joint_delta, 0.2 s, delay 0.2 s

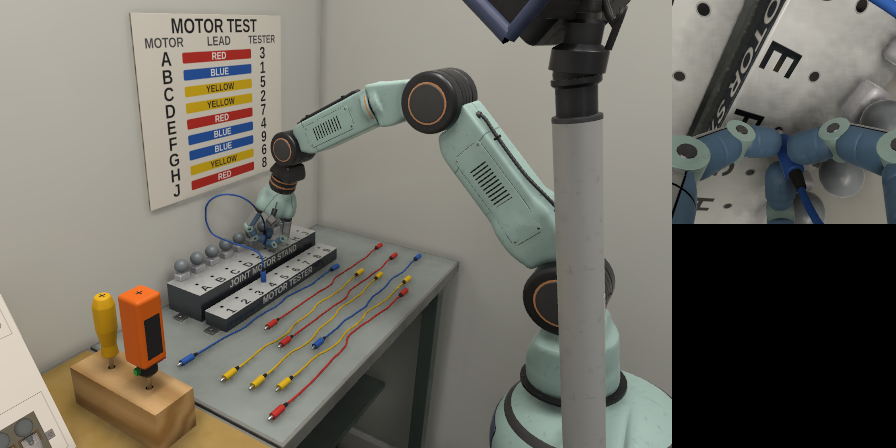R joints 4 26 81 2 41 -5, 626 -41 84, 33 -2 -94, 94 0 33, 8, tips 0 -11 142, 12 4 133, -12 4 133. Torso joints 136. Base. Camera -106 853 587, 48 -79 -37, -85 -53 3

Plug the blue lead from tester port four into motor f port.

R500505504500491500492t500504498i486496490m512496491 B500500500
